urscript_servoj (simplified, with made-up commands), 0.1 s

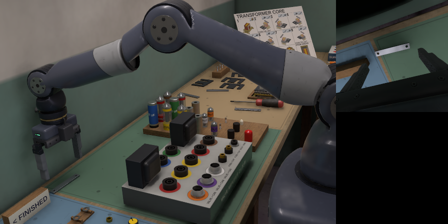R joints -11 72 34 1 74 13, 701 131 865, 0 1 -100, -3 -100 -1, 110. Torso joints 516. Base. Camera 41 750 1329, 44 -82 -37, -89 -45 -7
servoj([-0.1982, 1.2591, 0.5938, 0.0096, 1.2857, 0.2274])
rq_move(0)
set_torso([0.516])
set_base([0.000, 0.000, 0.0000])

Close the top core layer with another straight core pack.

servoj([-0.1971, 1.2684, 0.6004, 0.0104, 1.2660, 0.2274])
set_base([0.000, 0.000, -0.0001])
